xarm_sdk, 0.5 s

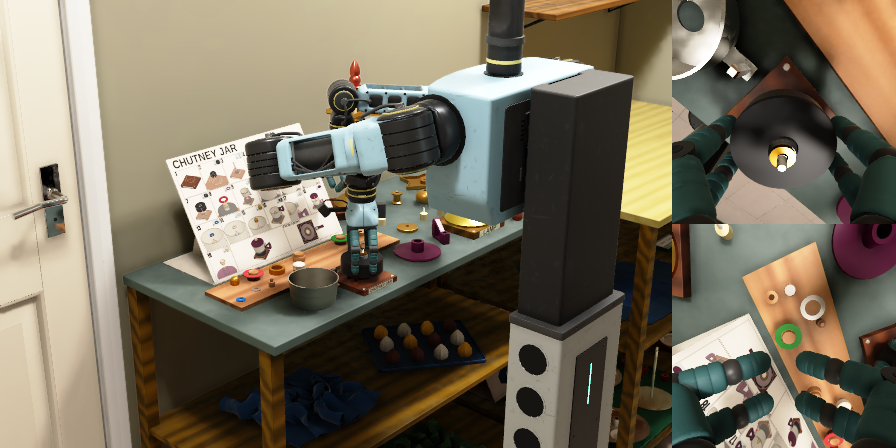R 549 -119 130, 0 0 -100, -92 38 0, 17, tips 19 -17 109, 19 16 109, -19 16 109, -19 -16 109. L 382 1 53, 0 0 -100, 74 -68 0, 78, tips 19 46 131, 19 -47 132, -19 -47 131, -19 46 131. Base. Camera -919 1446 887, 64 -67 -36, -73 -69 -1
right.set_servo_cartesian([549.2, -119.2, 129.6, -179.9, 0.3, -112.5])
right.set_gripper_position(126)
right.move_thumb(18.6, -16.7, 108.9)
right.move_index(18.6, 16.1, 108.8)
right.move_middle(-18.6, 16.3, 109.0)
right.move_ring(-18.6, -16.0, 108.6)
left.set_servo_cartesian([382.3, 1.2, 53.1, -179.9, 0.3, 47.5])
left.set_gripper_position(591)
left.move_thumb(18.8, 46.4, 131.3)
left.move_index(18.6, -47.5, 131.5)
left.move_middle(-18.6, -47.1, 131.4)
left.move_ring(-18.6, 46.4, 131.5)
base.move(0.0, 0.0, 0.0)

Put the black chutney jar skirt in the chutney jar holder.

right.set_servo_cartesian([549.2, -119.3, 129.6, -179.9, 0.2, -112.5])
right.set_gripper_position(123)
right.move_thumb(18.6, -16.0, 108.3)
right.move_index(18.6, 15.7, 108.9)
right.move_middle(-18.6, 16.4, 108.5)
right.move_ring(-18.6, -16.2, 108.7)
left.set_servo_cartesian([382.1, 1.0, 38.2, -180.0, 0.3, 47.5])
left.set_gripper_position(476)
left.move_thumb(18.6, 35.3, 131.3)
left.move_index(19.6, -30.4, 131.6)
left.move_middle(-17.6, -30.1, 131.4)
left.move_ring(-17.6, 30.4, 131.5)
